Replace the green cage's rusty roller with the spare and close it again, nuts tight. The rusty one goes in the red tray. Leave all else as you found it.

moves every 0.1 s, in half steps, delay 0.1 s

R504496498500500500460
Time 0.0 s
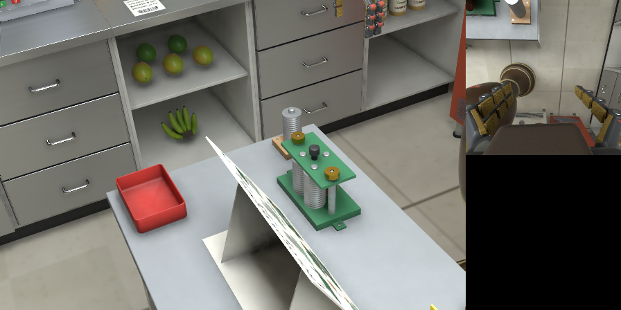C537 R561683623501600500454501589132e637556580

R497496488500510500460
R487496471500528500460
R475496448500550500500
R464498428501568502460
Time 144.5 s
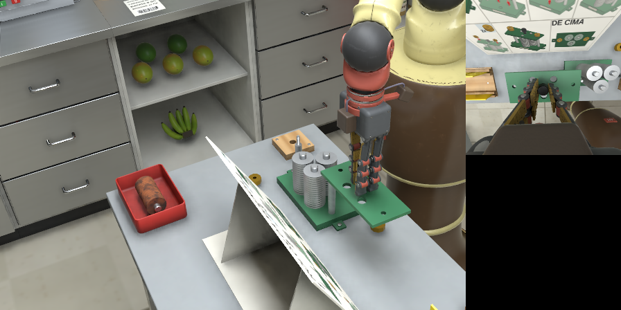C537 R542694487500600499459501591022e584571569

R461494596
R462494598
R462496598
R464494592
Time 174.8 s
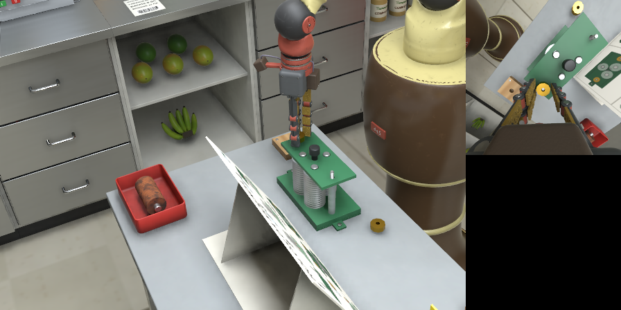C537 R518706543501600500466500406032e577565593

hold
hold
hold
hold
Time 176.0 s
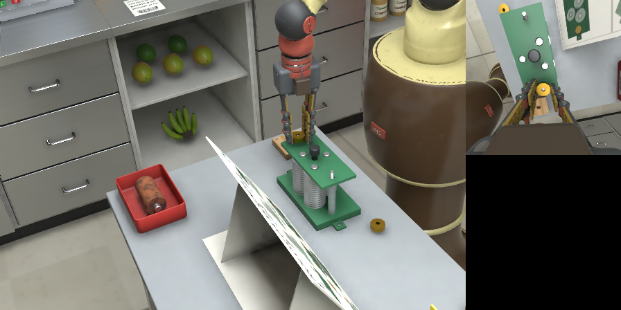C537 R518707543500600500401500486029e577565593

R502496504497602499500
R503496503498602501500
R503496503500600500500
R503496503499600498500
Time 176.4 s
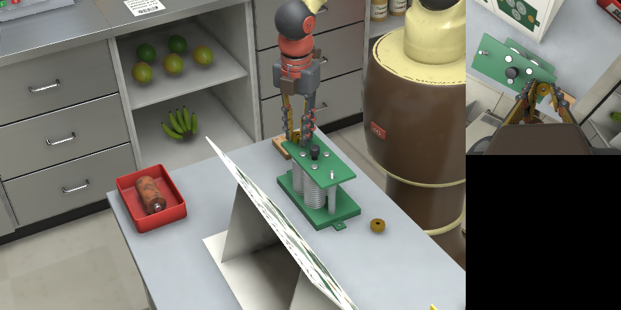C537 R518707543500600500420500560029e577565593

R503496503497602499500
R503496503497602499500
R503496503497602499500
R503496503497602499500
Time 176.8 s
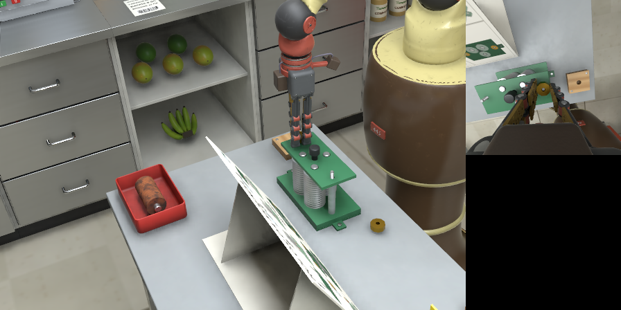C537 R517707543499600500484500599029e577565593

R503496503497602499500
R505496502497602499500
R504496500497600499500
R504496500497600499500
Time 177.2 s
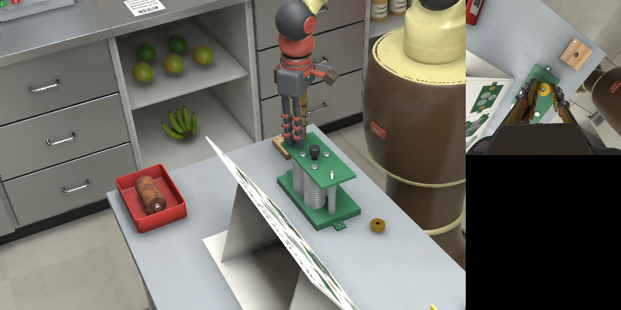C537 R517707543499600501558499582029e577565593

R503496501496602500500
R503496501496602500500
R503496501496602500500
R503496501497602499500
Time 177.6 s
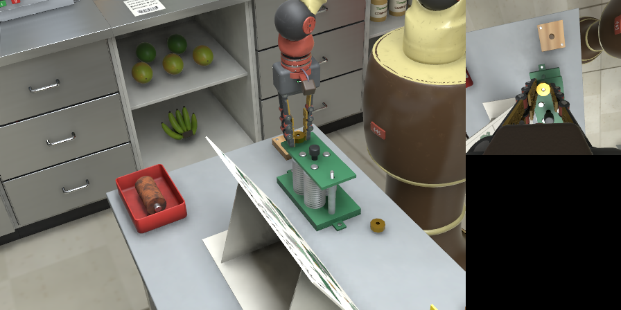C537 R518707543500600501598500518029e577565593

R503496501498602501500
R502496499498594501510
R502496499498556501509
hold
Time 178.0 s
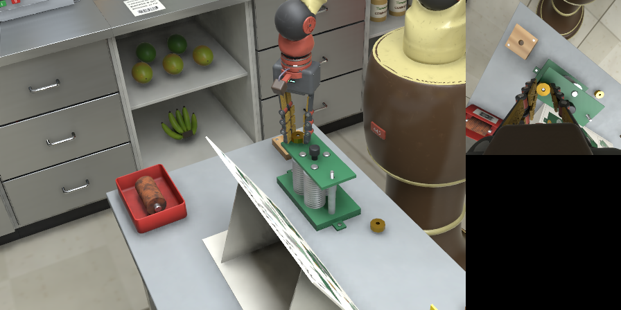C537 R518707543500600501584500446029e577565593

R502496499498500501500
R502496499498488501500
R501496502498452501500
R500496504500414500500
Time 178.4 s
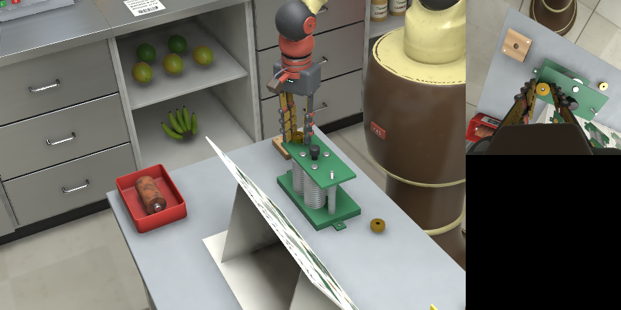C537 R518707543500600500582500442036e577565593

R500496504500398500500
R501498502500396500500
R502498504500394500500
R502496504500394500500
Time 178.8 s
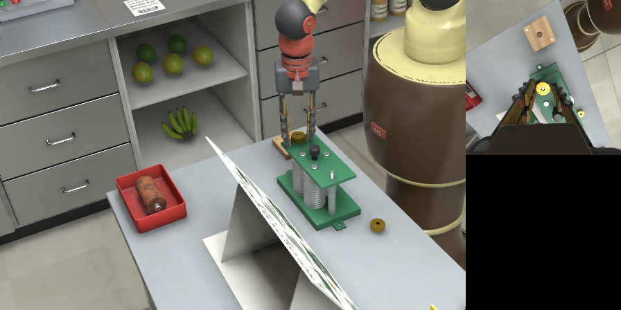C537 R518707543500600500600500510038e577565593

R502496504501396502500
R501496502501396502500
R501496502500394500500
R499498503500394500500
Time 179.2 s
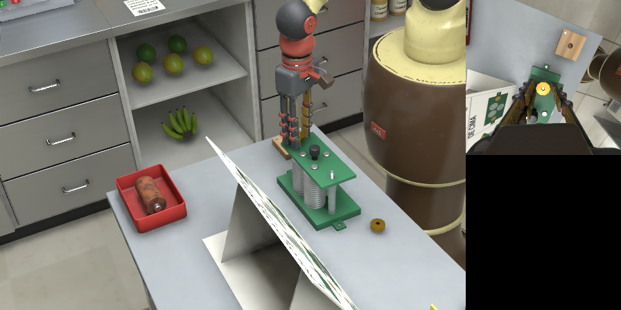C537 R518707543500600500562500578038e577565593

R500498504500396500500
R502496504500396500500
R502496504500396500500
R501496502501396502500
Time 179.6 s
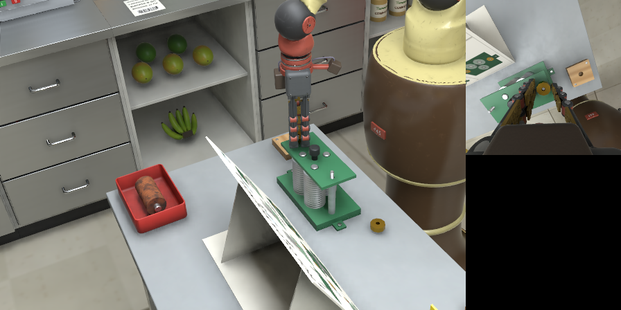C537 R518707543500600500487500599038e577565593

R501498502501394502500
R501498502500394500500
R502496504500396500500
R502496504501396502500
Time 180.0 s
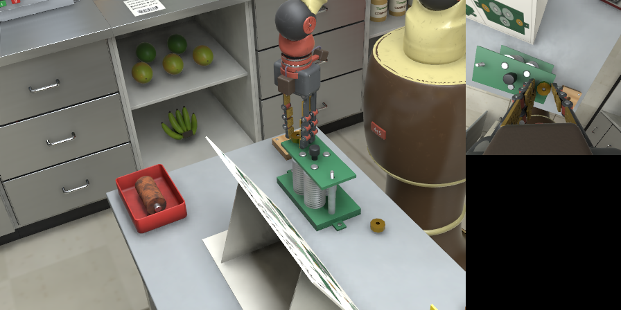C537 R518707543500600500420500560038e576565593

R502496504501396502500
R501498502500396500500
R501496502500396500500
R501496502500394500500
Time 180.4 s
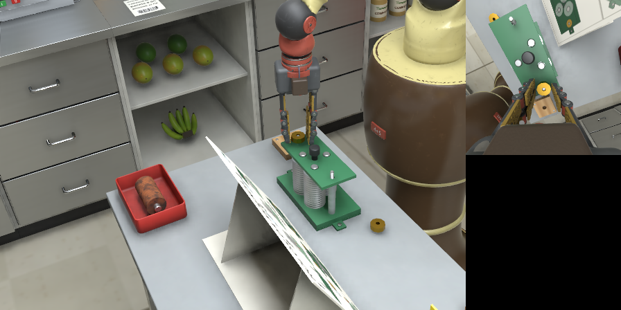C537 R518707543500600500401500485038e577565593

R502496504501394502500
R502498504501396502500
R502498504500396500500
R501496502500396500500
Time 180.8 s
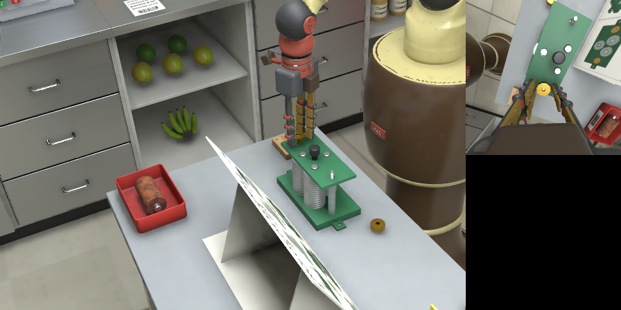C537 R518707543500600500442500418038e577565593

R501496502500396500500
R501496502500402500482
R502496504498436501500
R502496504498472501500
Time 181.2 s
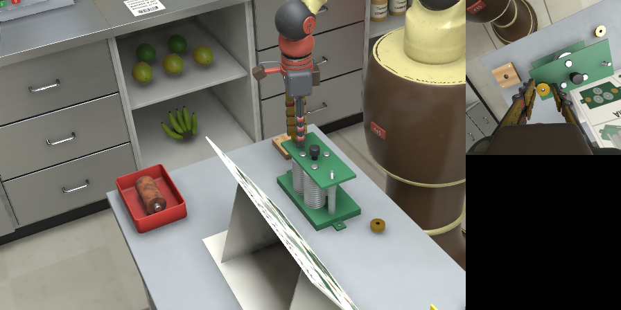C537 R518707543500600500516500401038e576565593

hold
hold
hold
hold
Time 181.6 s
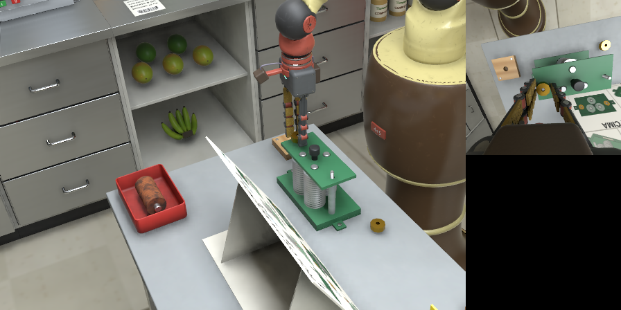C537 R518707543500600500528500404032e577565594

hold
hold
R500498500500542500500
R500498500500586500500
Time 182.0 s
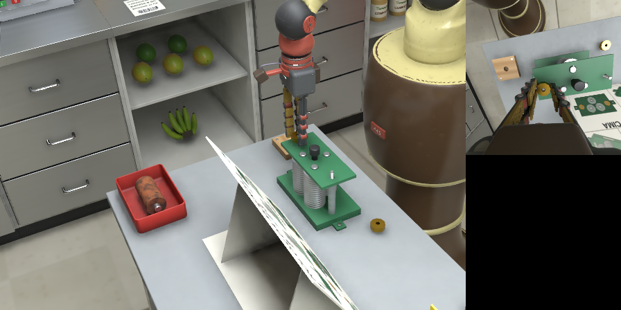C537 R518707543500600500528500404030e577565593

R501498502499600498500
R501498502497602499500
R501498502498602501500
R501498502498602501500
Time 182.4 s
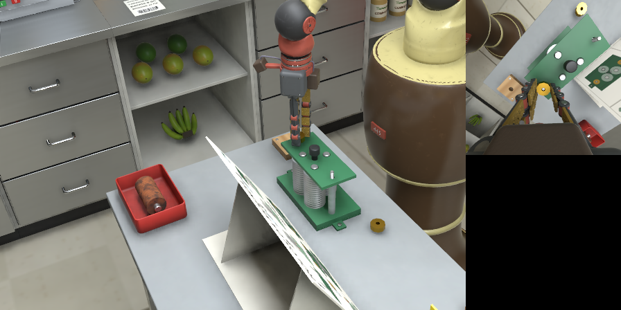C537 R518707543500600501460501408029e576565593

R501498502498602501500
R501498502498602501500
R502498504498600501500
R503498503498600501500
